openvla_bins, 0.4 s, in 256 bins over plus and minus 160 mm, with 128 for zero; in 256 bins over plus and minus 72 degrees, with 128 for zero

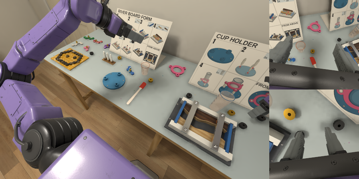R 557 107 519, 0 62 78, 98 -16 12, 48. L -3 -231 473, 73 6 68, 45 70 -55, 94. Base. Head 34 52. Camera 546, 0 -62 -78

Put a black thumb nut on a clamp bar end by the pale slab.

118 132 120 128 110 105 131 128 128 128 128 128 128 255 128 128 128 128 128
